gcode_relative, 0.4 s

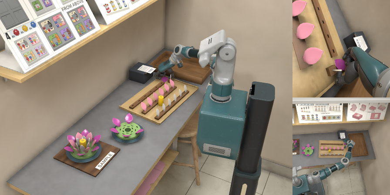R 443 -692 12, 0 -16 -99, 94 33 -6, 30, tips 15 16 107, 16 78 108, 6 44 74, -10 40 66, -21 39 60. Base. Camera -10 1113 1125, 25 -79 -56, -95 -30 0

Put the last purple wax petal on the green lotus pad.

G91 G1 X0.0 Y0.0 Z0.0 A0.0 B0.0 C0.0 S20.1
M100 (thumb) 0.5 4.1 -0.5
M100 (index) 0.9 -7.2 0.1
